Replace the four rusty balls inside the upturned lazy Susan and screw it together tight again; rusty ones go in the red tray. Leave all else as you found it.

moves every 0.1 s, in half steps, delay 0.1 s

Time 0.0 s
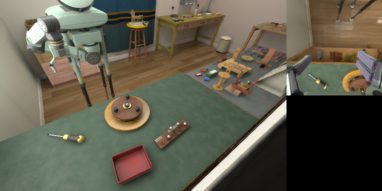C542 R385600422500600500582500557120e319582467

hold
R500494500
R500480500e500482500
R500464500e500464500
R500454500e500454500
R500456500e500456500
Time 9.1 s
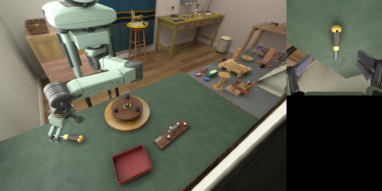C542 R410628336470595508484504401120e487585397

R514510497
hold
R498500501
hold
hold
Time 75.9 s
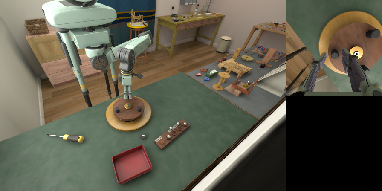C542 R477628399500600500507500400047e503574485

R500522500
R500510500
hold
hold
hold
R500500500500500500460
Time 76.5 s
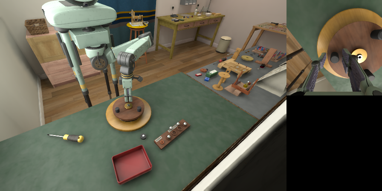C542 R477632399500600500507500400047e503576485

R500500500500500500460
R500500500500500500460
R500500500500500500460
hold
hold
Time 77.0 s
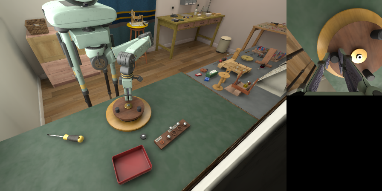C542 R477632399500600500507500400023e503577485

hold
hold
hold
hold
R500492500e501502497
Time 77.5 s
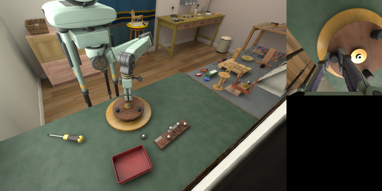C542 R477632399500600500507500400022e504577486

R500476500e499496498
R500454500e496484500
R500436500e491476504
R505432507e489478509
R514446514
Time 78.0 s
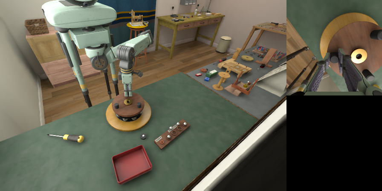C542 R477624399500600501507501400022e503573485

R531466528
R550482547
R564490560
R573496567e460508581
R577498572e454502577
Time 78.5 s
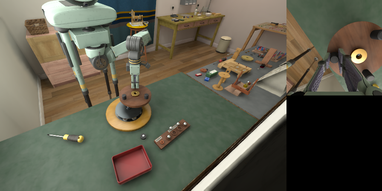C542 R489616411499600500507501400022e499575496

R575496573e451496570
R575496571e450490562
R576496570
R577496572e460500545
R576498570e461492538
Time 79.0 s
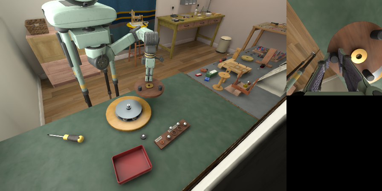C542 R510616430499600501507501400022e487575513

R571500566e471498529
R560504557
R545516540
R526530522
R511544511
